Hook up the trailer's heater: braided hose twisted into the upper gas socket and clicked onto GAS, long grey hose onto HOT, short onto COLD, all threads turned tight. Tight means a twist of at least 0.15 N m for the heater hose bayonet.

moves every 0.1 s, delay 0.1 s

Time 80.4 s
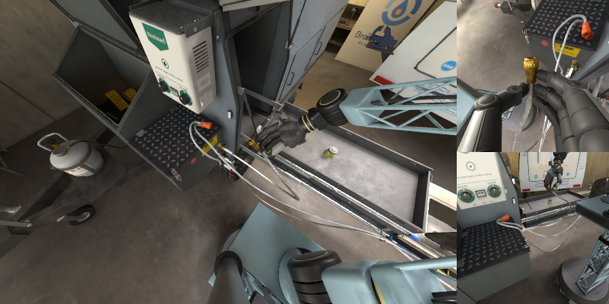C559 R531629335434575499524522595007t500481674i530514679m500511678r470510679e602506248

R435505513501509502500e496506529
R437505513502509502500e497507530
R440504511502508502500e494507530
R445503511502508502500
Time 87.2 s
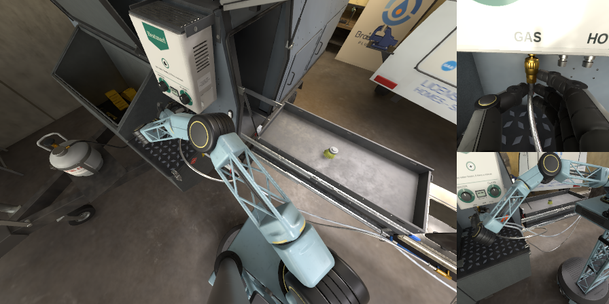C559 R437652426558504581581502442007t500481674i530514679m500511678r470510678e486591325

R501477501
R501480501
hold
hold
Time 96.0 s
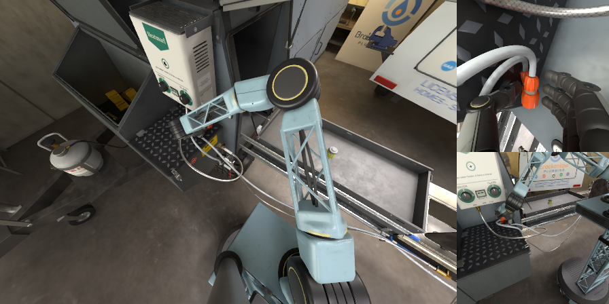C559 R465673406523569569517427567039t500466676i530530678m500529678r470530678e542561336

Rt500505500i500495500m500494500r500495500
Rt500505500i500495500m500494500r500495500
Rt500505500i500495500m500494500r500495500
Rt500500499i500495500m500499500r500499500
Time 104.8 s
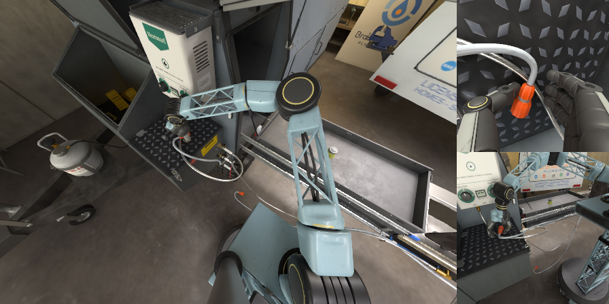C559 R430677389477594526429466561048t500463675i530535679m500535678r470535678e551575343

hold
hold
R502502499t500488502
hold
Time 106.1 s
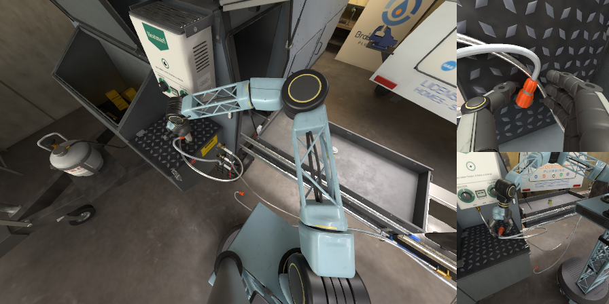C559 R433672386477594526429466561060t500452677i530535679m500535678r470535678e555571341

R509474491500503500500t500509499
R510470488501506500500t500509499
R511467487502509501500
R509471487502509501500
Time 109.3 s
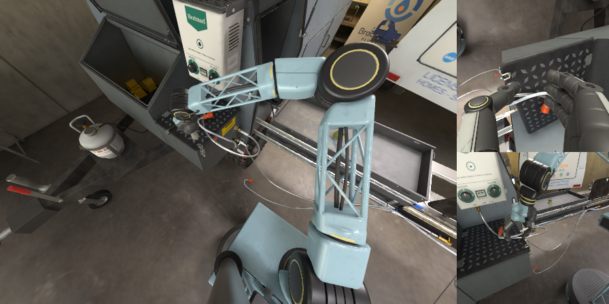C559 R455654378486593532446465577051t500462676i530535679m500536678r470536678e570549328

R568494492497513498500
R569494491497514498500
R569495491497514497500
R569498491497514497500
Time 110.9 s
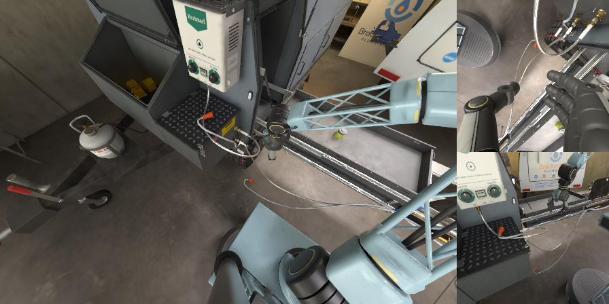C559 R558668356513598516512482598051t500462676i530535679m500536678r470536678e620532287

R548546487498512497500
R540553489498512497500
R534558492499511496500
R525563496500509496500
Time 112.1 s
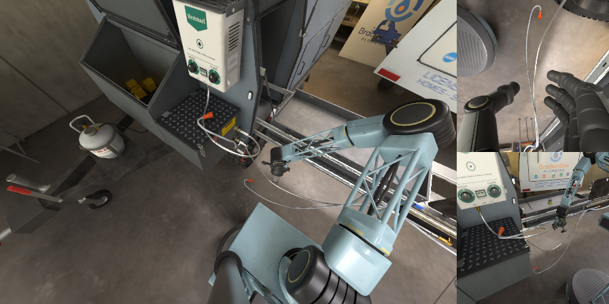C559 R586739350530595505543482588051t500461676i530535679m500536678r470536678e630579319

R500526501
R500514501501501499500
hold
hold
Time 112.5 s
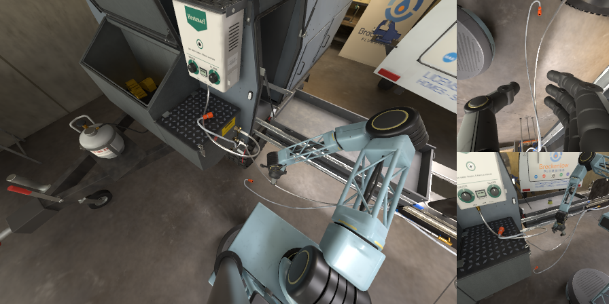C559 R586749351533594505544480587051t500461676i530535679m500536678r470536678e629591324

hold
R500500500
R500501500
R500503500e501503499
R500506500
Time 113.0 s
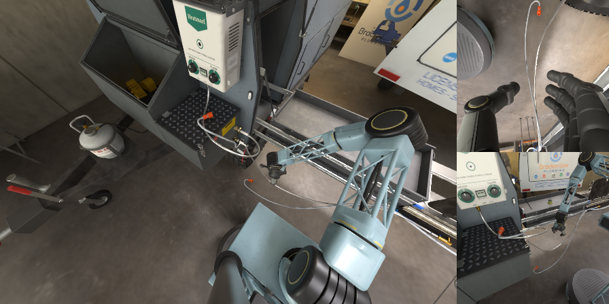C559 R586749351533594505544480587051t500461676i530535679m500536678r470536678e629591324

R500510500e501510499
R500513500e500513500
R500517499e501517499
R500519500e500518500
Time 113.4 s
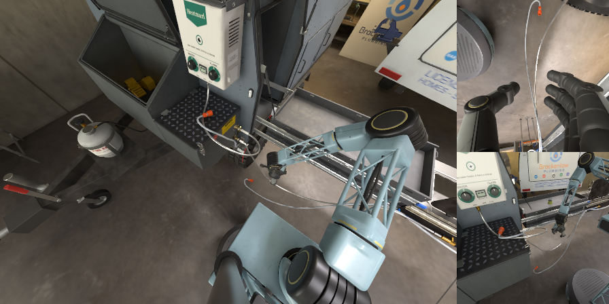C559 R586749351533594505544480587051t500461676i530535679m500536678r470536678e629590324

R500523500e500523500
R500526500e500525501
R500528500e500527501
R500526500e500525501
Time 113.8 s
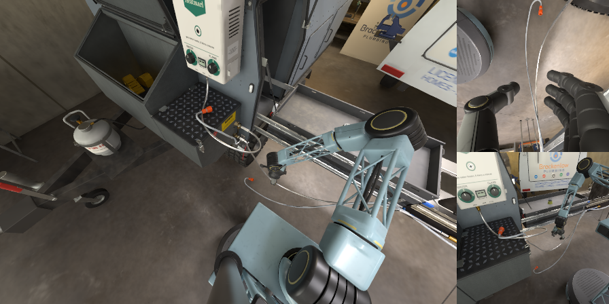C559 R586750351533594505544480587051t500461676i530535679m500536678r470536678e629592325

R500525500e500524500
R500524500e500523500
R500524500e501523499
R500524500e501524500
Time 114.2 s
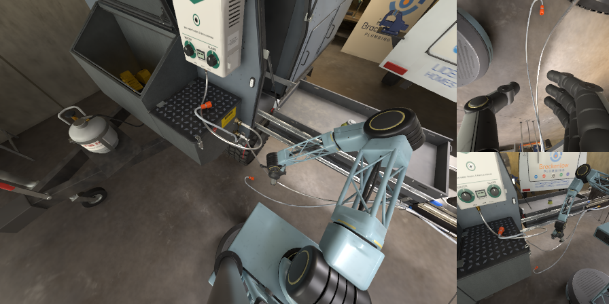C559 R586750351533594505544480587051t500461676i530535679m500536678r470536678e629591325

R500521500e501521499
R500523499e500522500
R500524500e500523500
R500524500e500523500
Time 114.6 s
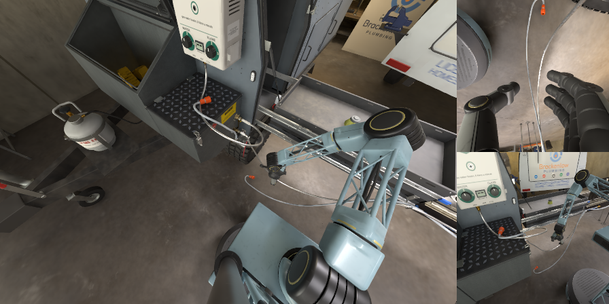C559 R586750351533594505544480587051t500461676i530535679m500536678r470536678e629591325

R500523500e501523499
R500524500e501524499
R500525500e501525500
R500524500e500523500
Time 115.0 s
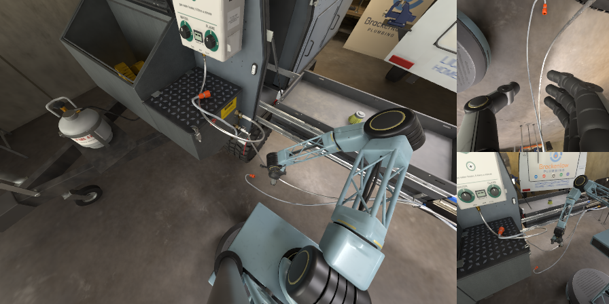C559 R586750351533594505544480587051t500461676i530535679m500536678r470536678e629591325

R500522499e500522500
R500521500e500521499
R500523500e500522499
R500525500e500524500
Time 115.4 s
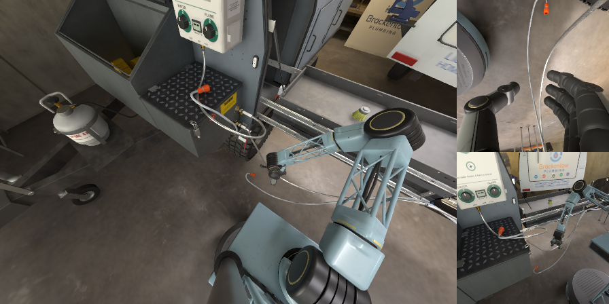C559 R586750351533594505544480587051t500461676i530535679m500536678r470536678e629592325

R500526500e500525500
R500525500e501525500
R500523500e501523500
R500521500e501521499
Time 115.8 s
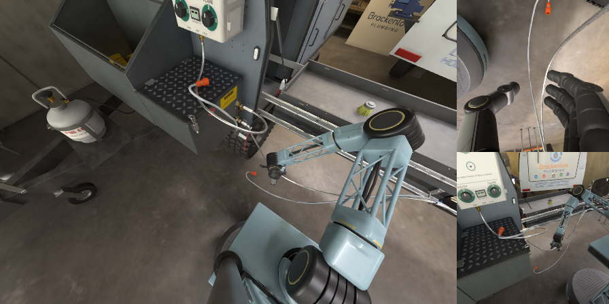C559 R586750351533594505544480587051t500461676i530535679m500536678r470536678e629592325

R500521500e500521499
R500523500e500522499
R500525500e500524500
R500524500e500524500
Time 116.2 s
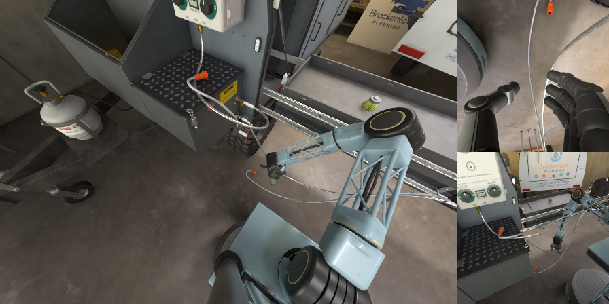C559 R586750351533594505544480587051t500461676i530535679m500536678r470536678e629591325

R500524500e501524500
R500522500e501522500
R500521499e500521500
R500521500e500520499
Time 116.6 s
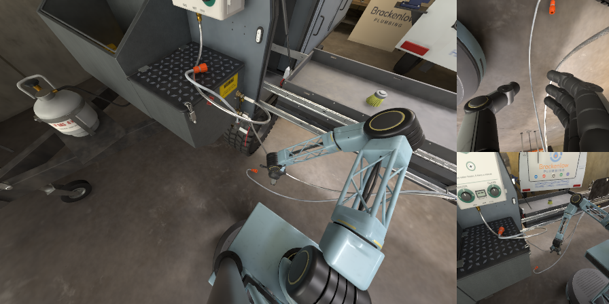C559 R586750351533594505544480587051t500461676i530535679m500536678r470536678e629592325

R500523500e500523500
R500523500e500523500
R500522500e500522500
R500521500e500521499
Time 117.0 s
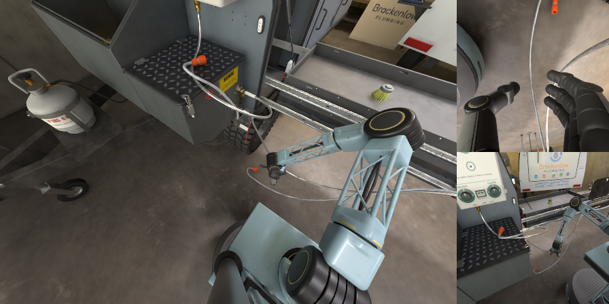C559 R586750351533594505544480587051t500461676i530535679m500536678r470536678e629592325

R500520500e501520498
R500517499e501518498
R500513500e501513498
R500510500
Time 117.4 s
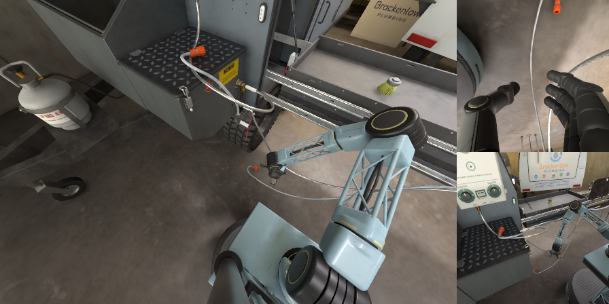C559 R586748351533594505544480587051t500461676i530535679m500536678r470536678e629590324

R500506500
R500503500
hold
hold
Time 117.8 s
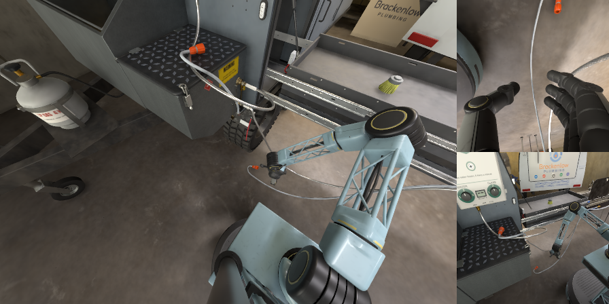C559 R586749351533594505544480587051t500461676i530535679m500536678r470536678e629591324

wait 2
R500503500e501503499
R500508500e501508499
R500513500e501513499
R500517500e500517499
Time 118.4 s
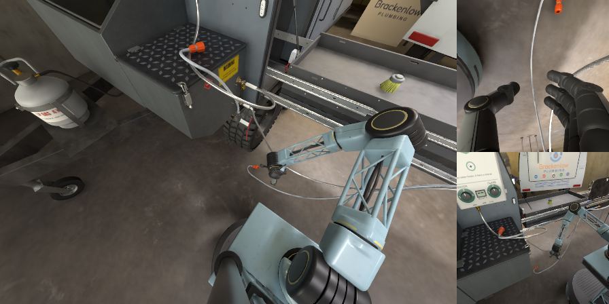C559 R586749351533594505544480587051t500461676i530535679m500536678r470536678e629591324

R500522500e500522500
R500527500e500526501
R500529500e500528502
R500527500e500526501
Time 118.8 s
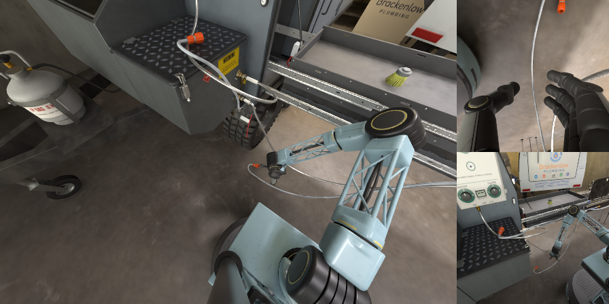C559 R586749351533594505544480587051t500461676i530535679m500536678r470536678e629590324

R500525500e500524500
R500523500e500523499
R500525499e500525500
R500525500e501525500
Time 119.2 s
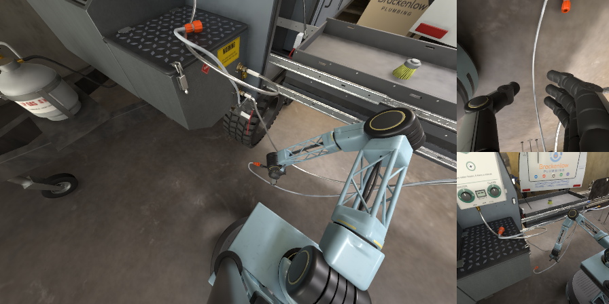C559 R586750351533594505544480587051t500461676i530535679m500536678r470536678e629592325

R500524500e500523500
R500523500e500522499
R500523500e500523499
R500524500e501524499
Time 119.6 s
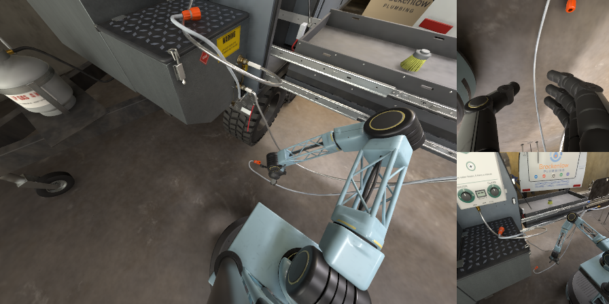C559 R586750351533594505544480587051t500461676i530535679m500536678r470536678e629591325

R500525500e500525500
R500525500e500524500
R500525500e500525500
R500524500e501524500
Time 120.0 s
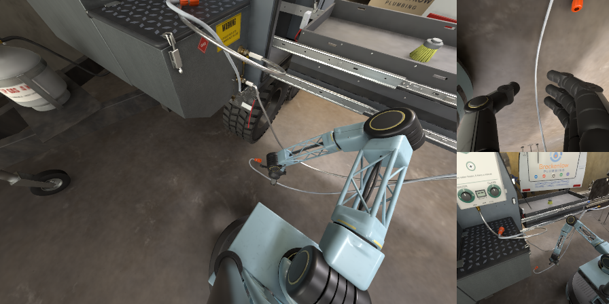C559 R586750351533594505544480587051t500461676i530535679m500536678r470536678e629592325

R500522500e501522499
R500522500e500521499
R500523500e500523500
R500523500e500522500
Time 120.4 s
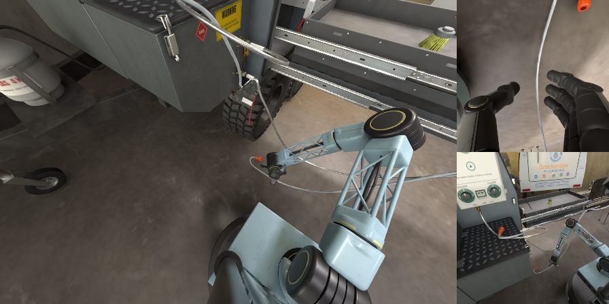C559 R586750351533594505544480587051t500461676i530535679m500536678r470536678e629591325

R500521500e501521499
R500518500e501518498
R500513500e501514498
R500508500
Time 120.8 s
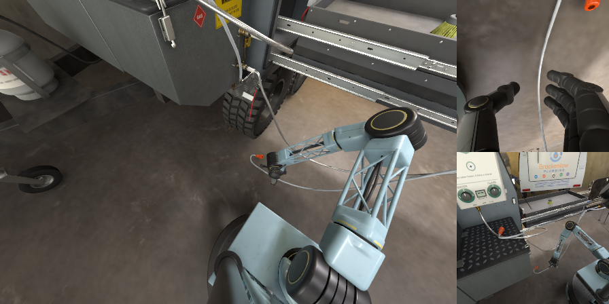C559 R586749351533594505544480587051t500461676i530535679m500536678r470536678e629590324

hold
hold
hold
hold
hold
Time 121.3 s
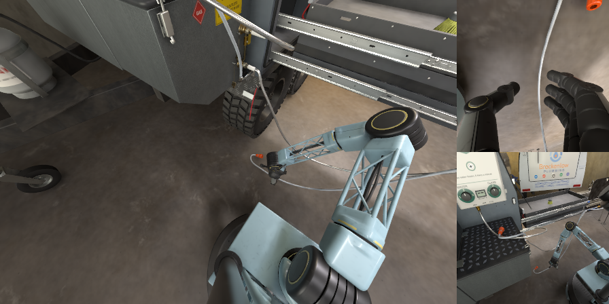C559 R586749351533594505544480587051t500461676i530535679m500536678r470536678e629591324

Re510508495
Re517514491
Re521518489
Re517517491
R496504508500500499500e500510503
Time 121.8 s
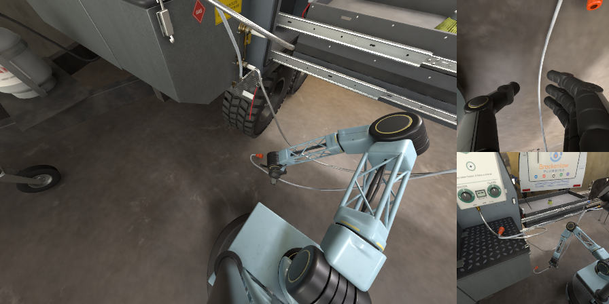C559 R586748351533594505544480587051t500461676i530535679m500536678r470536678e634595322

R491509519500500497500e483509516
R484513534501500495500
R482517543501500494500
R479520548500499493500
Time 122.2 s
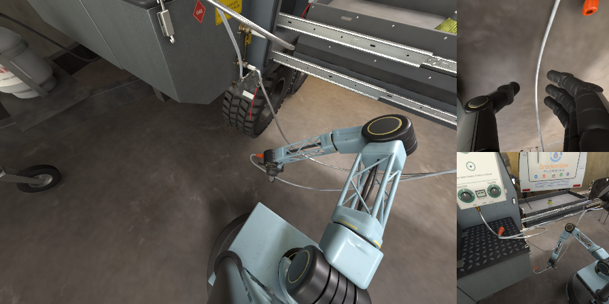C559 R583751358536593505544478587051t500461676i530535679m500536678r470536678e630600326

R479521549500499492500e455529530
R478521549501499492500e455531527
R478521549501500493500e454531524
R478519550501499493500e452532522
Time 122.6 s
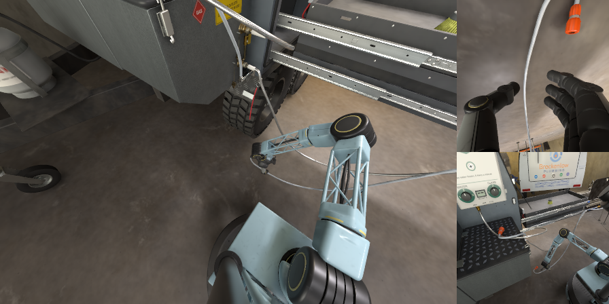C559 R575759377545589505541475588051t500461676i530535679m500536678r470536678e612612338

R478520550501499492500
R478520550502499492500
R478520549502499492500
R480519547501499493500
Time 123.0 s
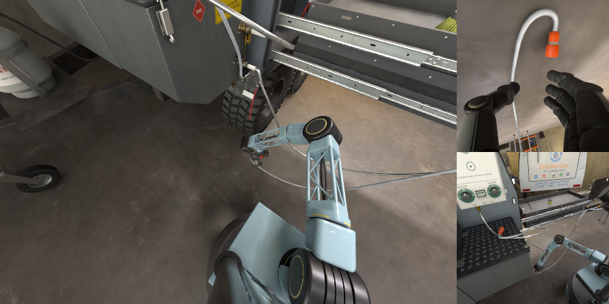C559 R566768400555583505537470588051t500461676i530535679m500536678r470536678e587628348

R481517543501499494500
R485514535502499495500e466536501
R489510526502499496500e481533497
R495506515e493524497
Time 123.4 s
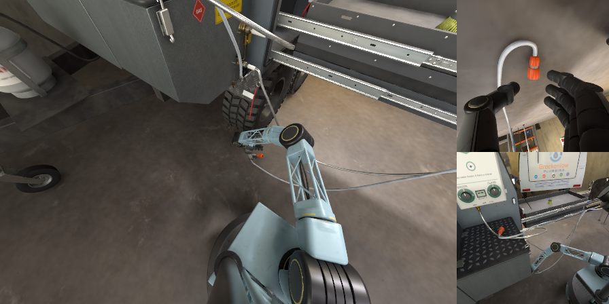C559 R559774415561579505535467588051t500461676i530535679m500536678r470536678e573643349

R498503506501499499500
R500500502
hold
hold
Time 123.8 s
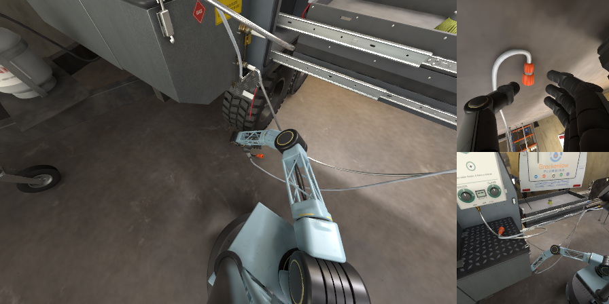C559 R559776418563578506534466588051t500461676i530535679m500536678r470536678e572646348

R504508500500499502500
R508517501500499504500
R511523501499500506500
R511523501499499506500
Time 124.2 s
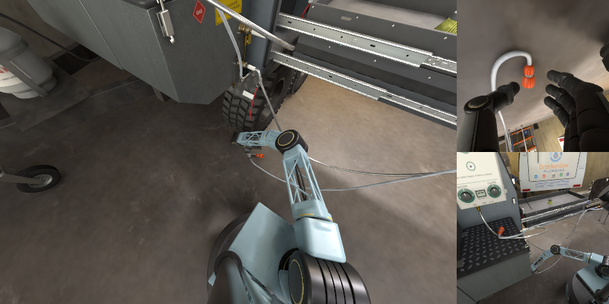C559 R560779418561579507534467588051t500461676i530535679m500536678r470536678e574647348

R512523501500499505500
R513524501500499504500
R512520502
R511516502
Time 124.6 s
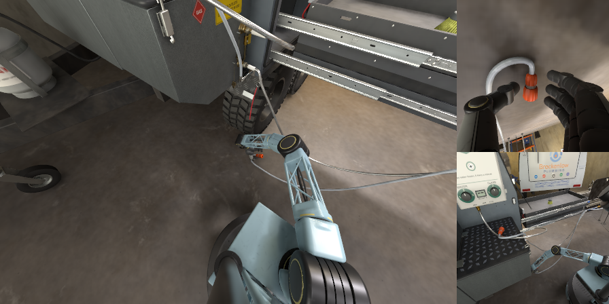C559 R565788419555583506535470589051t500461676i530535679m500536678r470536678e577653346

R506510501
hold
R504505500
hold
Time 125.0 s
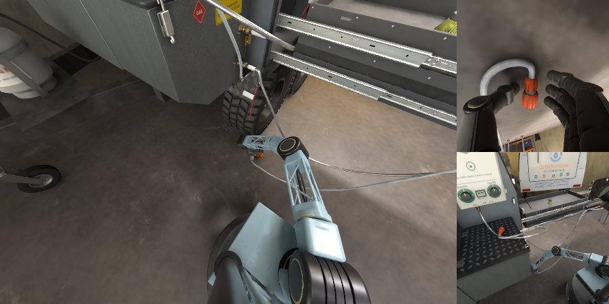C559 R567792419554584505536471589051t500462676i530535679m500536678r470536678e577656345

hold
Rt500503501i500495500m500496500r500496500
Rt500504501i500494500m500495500r500494500
Rt500504500i500494500m500495500
